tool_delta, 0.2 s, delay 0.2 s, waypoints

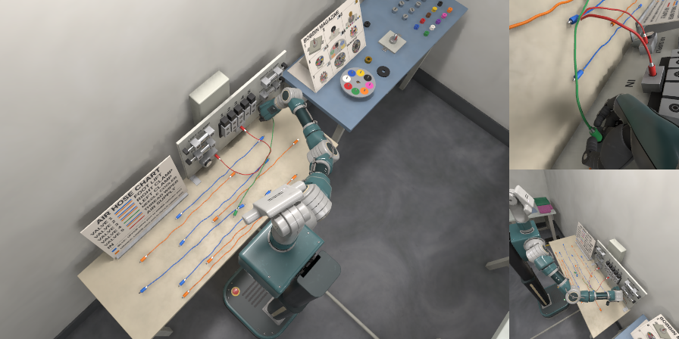R 128 1621 983, -13 81 57, -73 31 -61, 8, tips 18 30 106, 18 63 108, 7 44 74, -10 40 64, -22 39 58. Base. Camera 1702, 4 92 39, 100 -4 0

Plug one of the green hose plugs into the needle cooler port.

R499500500499500497497t500499500i501492500m500500500r500500502l500500502 B500500501
